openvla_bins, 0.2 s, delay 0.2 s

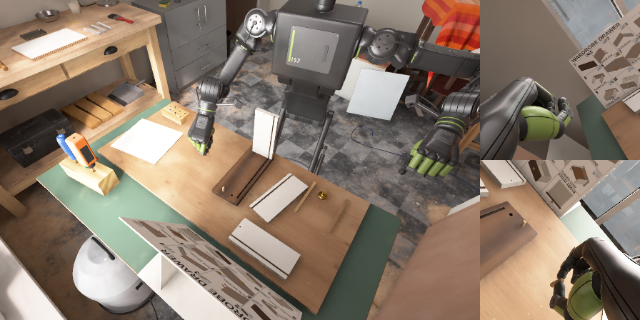R -118 -31 938, -2 66 75, -33 70 -63, 0, tips 17 36 106, 19 54 108, 7 44 65, -10 42 57, -22 41 52. L 398 48 624, -34 86 38, 55 -14 82, 0, tips 35 -65 102, 20 -42 64, 5 -40 64, -10 -38 59, -22 -38 55. Base. Camera 1594, 1 -67 -74

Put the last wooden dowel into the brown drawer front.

148 152 107 128 128 128 0 128 128 128 128 128 128 128 128 128 128 128 128 128 128 128 128 128 128 128 128 128 0 128 128 128 128 128 128 128 128 128 128 128 128 128 128 128 128 128 128
